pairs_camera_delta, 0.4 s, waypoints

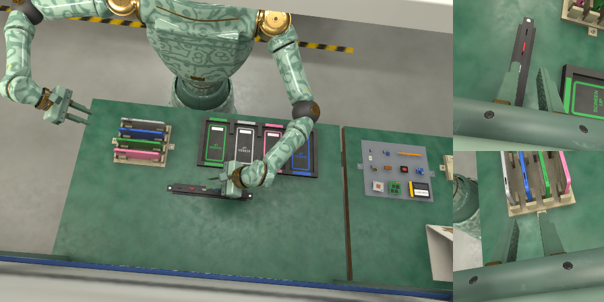R -468 -114 1054, 65 32 69, -8 93 -35, 28. L -52 108 1060, -74 18 65, 8 -93 35, 24. Base. Camera 1131, 8 -34 -94

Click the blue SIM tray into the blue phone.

R: position x=+0 y=-1 z=+0 | L: position x=+20 y=+19 z=+20 | base forward=+0 left=+0 turn_left=+0.0
